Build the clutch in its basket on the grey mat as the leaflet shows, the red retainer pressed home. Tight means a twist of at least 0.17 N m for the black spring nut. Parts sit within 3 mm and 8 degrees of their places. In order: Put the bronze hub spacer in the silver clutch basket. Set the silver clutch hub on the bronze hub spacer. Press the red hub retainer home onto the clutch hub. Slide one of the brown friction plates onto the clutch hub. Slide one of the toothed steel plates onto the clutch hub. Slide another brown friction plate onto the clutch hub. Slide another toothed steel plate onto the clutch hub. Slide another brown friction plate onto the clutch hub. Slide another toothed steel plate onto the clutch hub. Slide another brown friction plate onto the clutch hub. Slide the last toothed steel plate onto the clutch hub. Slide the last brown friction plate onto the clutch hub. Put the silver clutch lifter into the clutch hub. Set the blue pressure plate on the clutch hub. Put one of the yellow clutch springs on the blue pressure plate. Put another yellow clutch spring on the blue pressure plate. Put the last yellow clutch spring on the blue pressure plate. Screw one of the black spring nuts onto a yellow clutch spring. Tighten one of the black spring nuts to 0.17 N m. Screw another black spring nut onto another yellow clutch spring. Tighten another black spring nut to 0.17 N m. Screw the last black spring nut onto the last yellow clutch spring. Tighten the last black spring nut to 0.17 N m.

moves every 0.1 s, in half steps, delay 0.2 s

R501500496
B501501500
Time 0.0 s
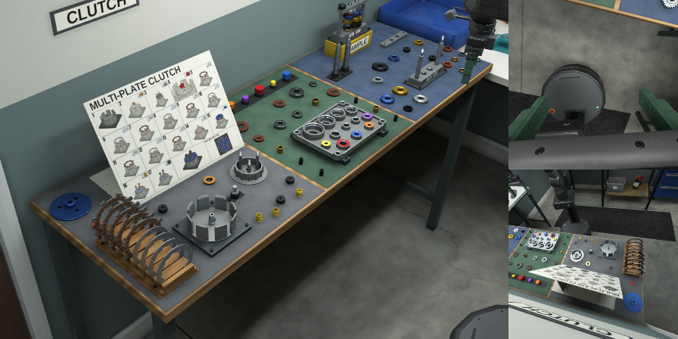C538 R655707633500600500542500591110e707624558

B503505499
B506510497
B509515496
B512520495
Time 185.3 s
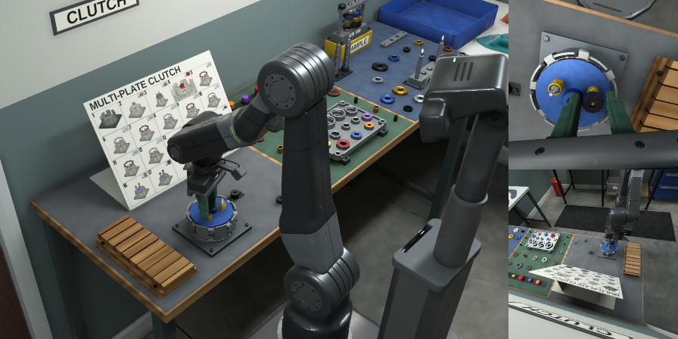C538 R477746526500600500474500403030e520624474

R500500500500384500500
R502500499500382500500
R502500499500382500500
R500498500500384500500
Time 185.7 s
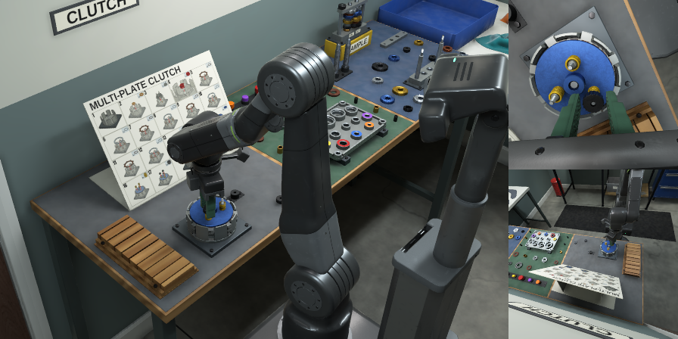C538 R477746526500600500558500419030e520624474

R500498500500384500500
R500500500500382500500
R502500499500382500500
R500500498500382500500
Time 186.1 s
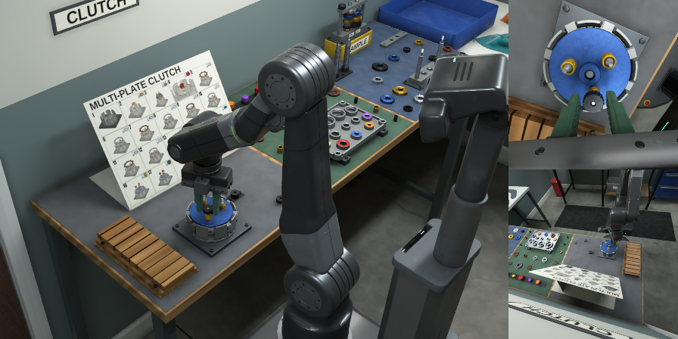C538 R477746526500600500600500495030e520624474

R500498500500382500500
R500500500500384498500
R502500500500384498500
R502500499500382500500
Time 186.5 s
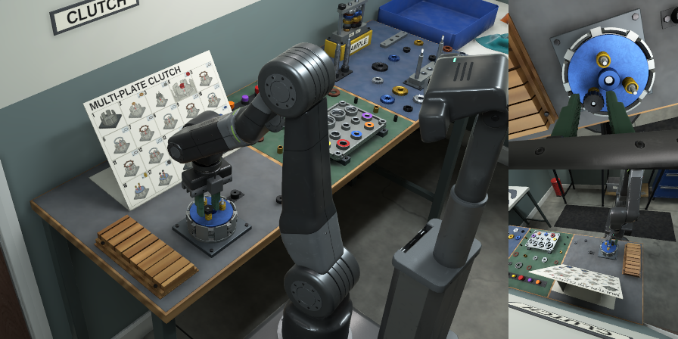C538 R477746526500600500566500575030e520624474

R500498498500382500500
R500498500500384500500
R500500500500384500500
R502500500500382500500
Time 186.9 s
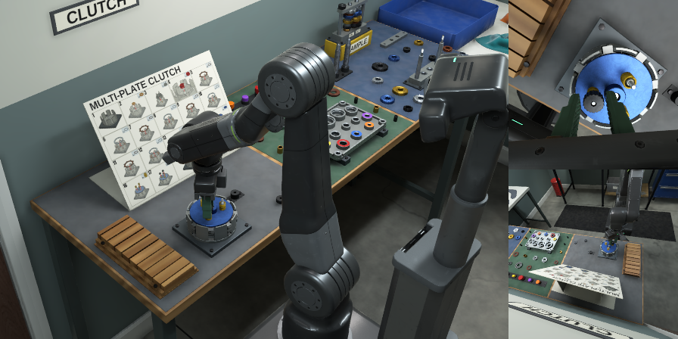C538 R477746526500600500482500598030e520624474

R502500499500382500500
R500498498500382500500
R500498500500382500500
R500500500500384500500
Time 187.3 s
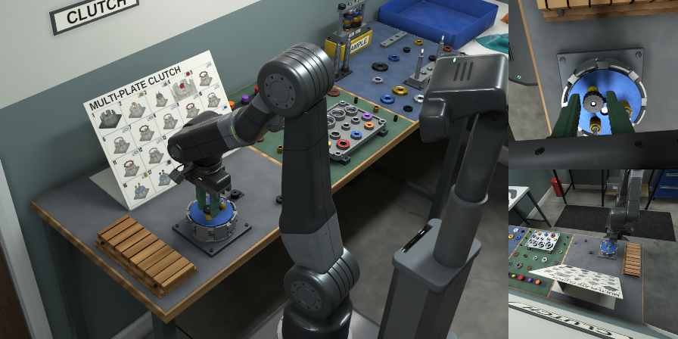C538 R477746526500600500412500547030e520624474

R500500498500384500469
R500500498500382500500
R502500500500390500500
R502500500500432500500
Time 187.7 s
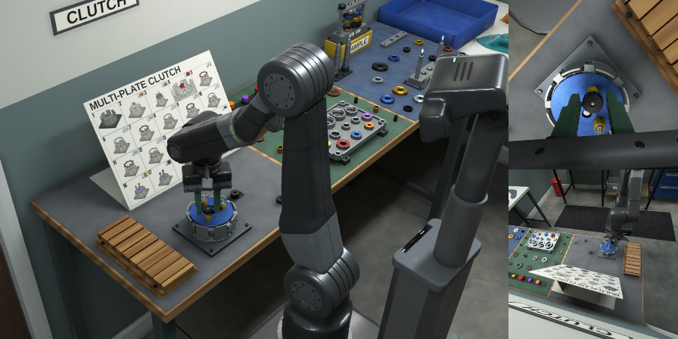C538 R477746526500600500408500460030e520624474

hold
hold
hold
hold
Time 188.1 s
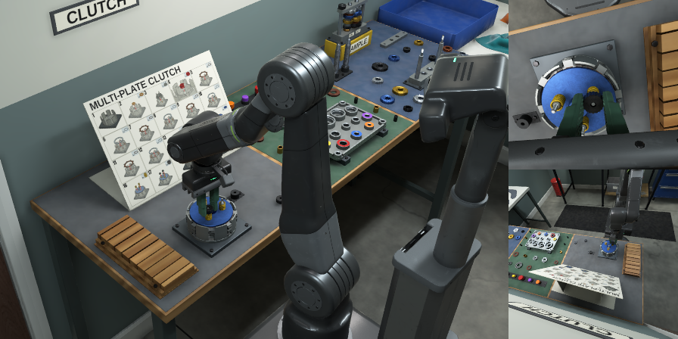C538 R477746526500600500424500435022e520624474

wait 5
R500500500502546500500
R500500500502592500500
R502500500500606500500
R502500500500608500500
R502500500500608500500
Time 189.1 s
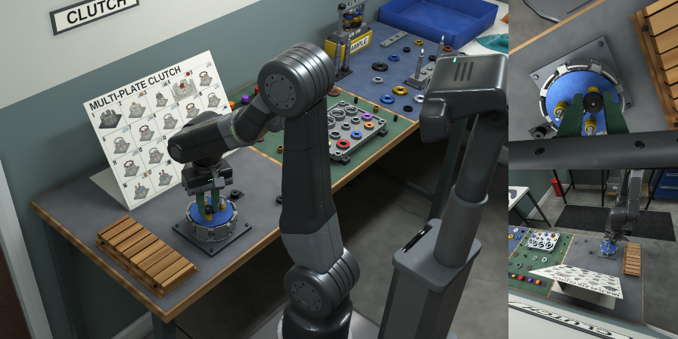C538 R477746526500600500403500474022e520624474

R502500500500608500500
R502500500500608500500
R502500500500610500500
R502500500500610500500
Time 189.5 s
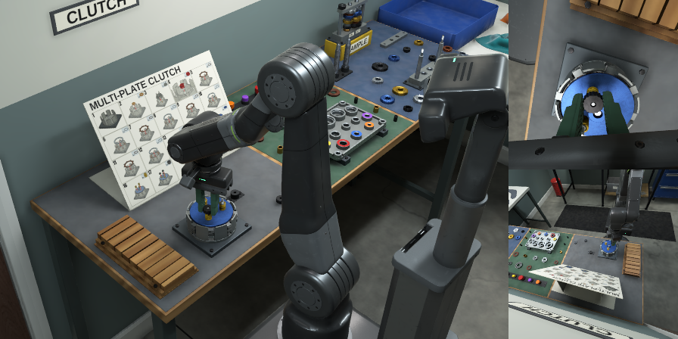C538 R477746526500600500415500553022e520624474

R502500500500608500500
R502500500500608500500
R502500500500610500500
R502500500500610500500
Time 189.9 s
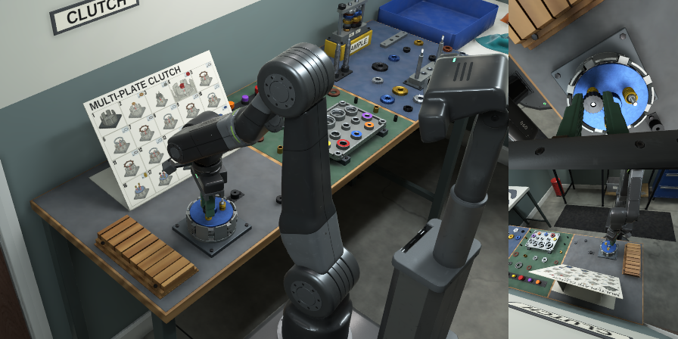C538 R477746526500600500482500598022e520624474

R500500500500610500500
R500500500500610500500
R502500500500604500500
R502500500500566500500
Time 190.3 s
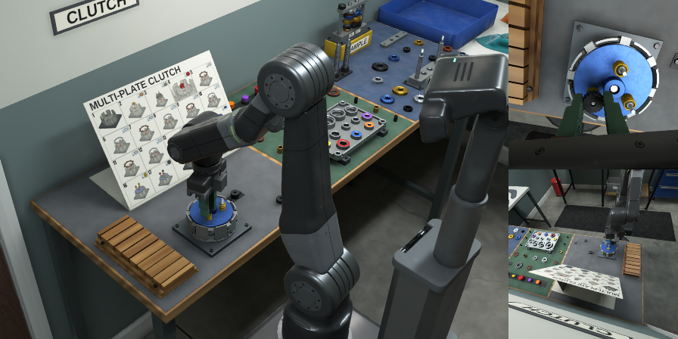C538 R477747526500600500560500580023e520624474

hold
hold
hold
R502500500500534500500
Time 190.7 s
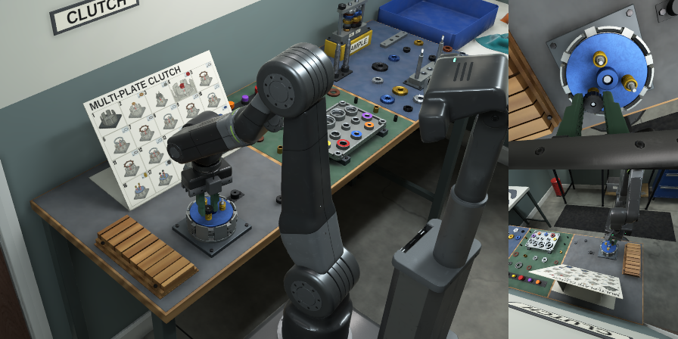C538 R477747526500600500586500552022e520624474

R502500500500566500500
R502500500500578500500
R502500499502578500500
R502500499502578500500
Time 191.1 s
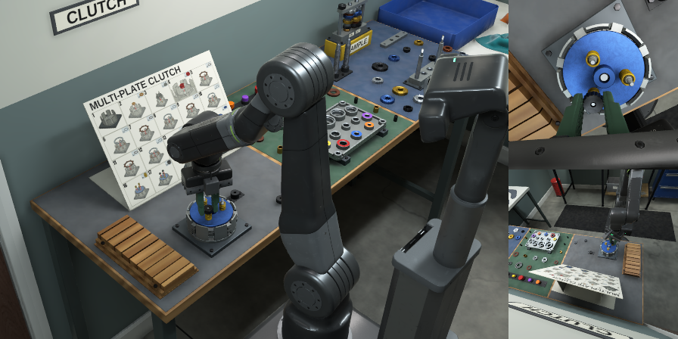C538 R477747526500600500597500523023e520624474

R502498499500572500500
R502498500500544500500
R502498500500516500500
hold
